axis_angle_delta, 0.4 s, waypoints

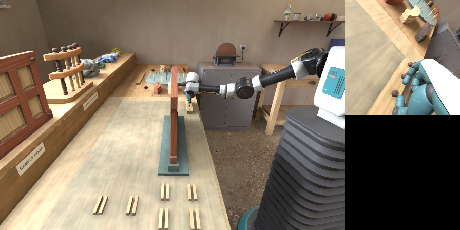R 490 -623 68, -13 1 -99, -5 -100 0, 13, tips 17 27 107, 18 67 108, 6 44 74, -9 40 66, -21 39 59. Base. Camera 837 611 598, -16 -88 -44, -98 18 1

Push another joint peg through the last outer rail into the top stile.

position: -0.5 0.0 -3.2; rotation: -0.51 -0.69 -0.52 0.7; gripper: 0.9; thumb: 0.0 0.2 0.0; index: 0.0 -0.3 -0.1; middle: 0.0 0.0 -0.1; ring: 0.0 0.0 0.0; little: 0.0 0.0 0.0
base: 0.0 0.0 0.0
